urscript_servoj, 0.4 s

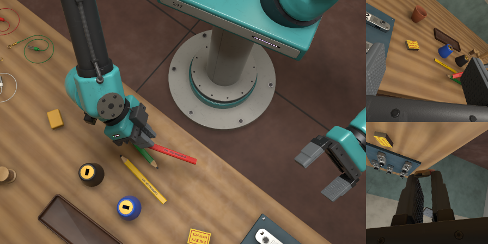R joints -14 39 104 36 31 50, 587 -36 933, 12 64 -76, -90 -25 -35, 14. L joints 32 20 129 115 55 39, 519 332 1002, 90 -40 -19, -27 -84 48, 94. Camera 717 118 1755, -24 -11 -96, -43 90 0
servoj([-0.2371, 0.6724, 1.8208, 0.6353, 0.5331, 0.8686]) # right
rq_move(218) # right
servoj([0.5670, 0.3565, 2.2459, 2.0114, 0.9620, 0.6829]) # left
rq_move(0) # left

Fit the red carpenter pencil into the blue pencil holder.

servoj([-0.2898, 0.6745, 1.7582, 0.3496, 0.5352, 0.9125]) # right
rq_move(255) # right
